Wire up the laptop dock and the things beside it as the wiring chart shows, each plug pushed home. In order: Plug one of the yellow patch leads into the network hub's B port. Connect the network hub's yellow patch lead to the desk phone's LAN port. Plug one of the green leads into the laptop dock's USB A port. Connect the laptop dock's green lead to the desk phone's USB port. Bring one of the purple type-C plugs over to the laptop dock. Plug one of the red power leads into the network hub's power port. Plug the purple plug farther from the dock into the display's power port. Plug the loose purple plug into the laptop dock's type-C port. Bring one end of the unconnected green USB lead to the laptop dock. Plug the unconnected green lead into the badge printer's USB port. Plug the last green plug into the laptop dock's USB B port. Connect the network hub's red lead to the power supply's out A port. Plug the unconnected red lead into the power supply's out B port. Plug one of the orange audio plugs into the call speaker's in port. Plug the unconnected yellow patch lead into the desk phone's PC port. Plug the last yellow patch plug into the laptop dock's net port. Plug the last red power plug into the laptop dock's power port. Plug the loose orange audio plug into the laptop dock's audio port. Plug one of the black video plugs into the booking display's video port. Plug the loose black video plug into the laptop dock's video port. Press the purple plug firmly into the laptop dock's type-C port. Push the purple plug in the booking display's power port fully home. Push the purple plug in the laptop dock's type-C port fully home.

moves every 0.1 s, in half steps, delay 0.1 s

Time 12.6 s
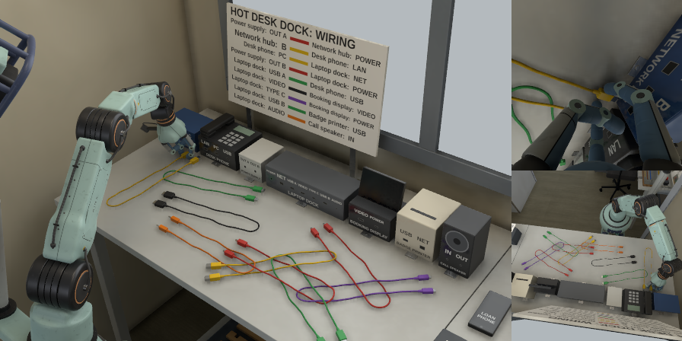C535 R422789683516598515571478567031t500528602i518511647m482511647e391705592

R500500500
hold
hold
hold
hold
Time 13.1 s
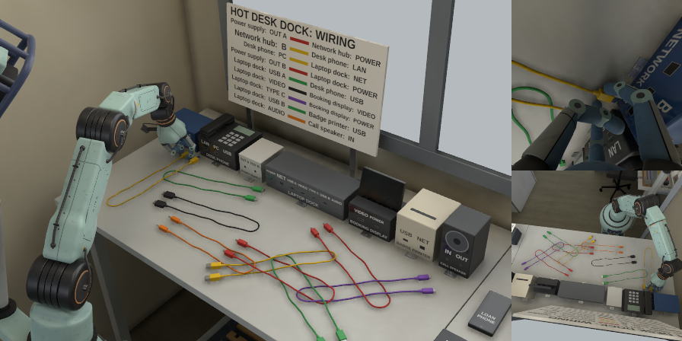C535 R422789683516598515571478567031t500528602i518511647m482511647e391706592

Rm500499500
hold
hold
R500498500
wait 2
Ri498499500m502500500
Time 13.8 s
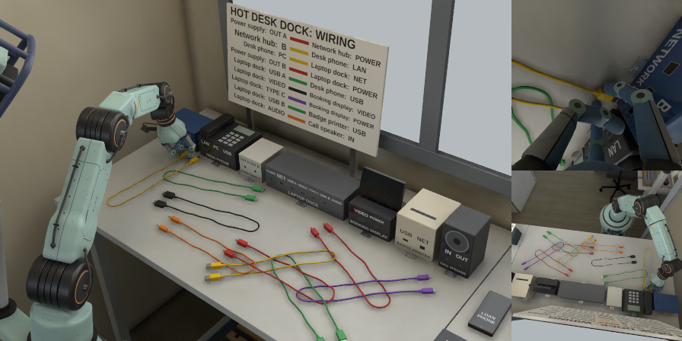C535 R422789683516598515571478567031t500528602i518511647m482510647e391706592

Ri492495500m508496500
hold
hold
Ri493496498m507496498
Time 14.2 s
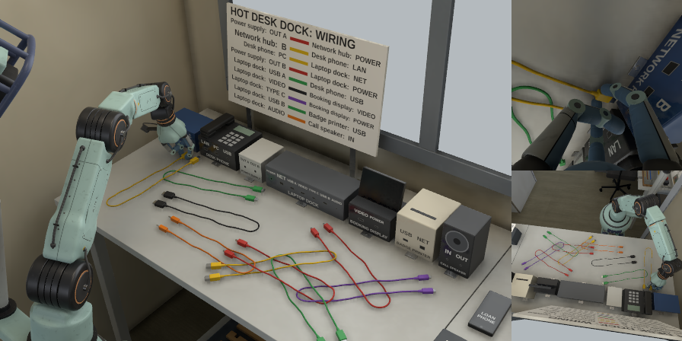C535 R422789683516598515571478567024t500529602i514507648m486507648e391705592

Ri490496497m510496497
Ri487495495m513495496
Ri484495493m515495494
Ri482496491m517496492
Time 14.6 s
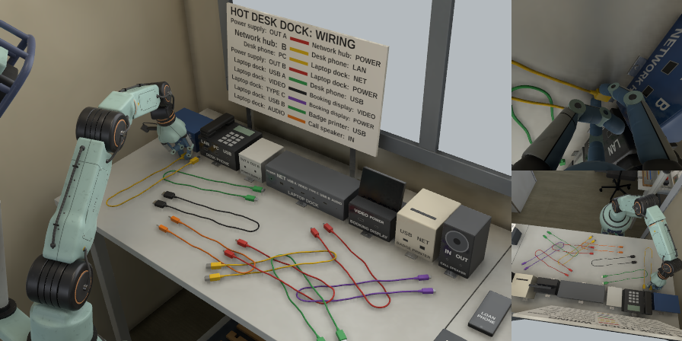C535 R422789683516597515571478567022t500528602i513505648m487506648e391705592

Ri480497489m519496490
hold
hold
hold
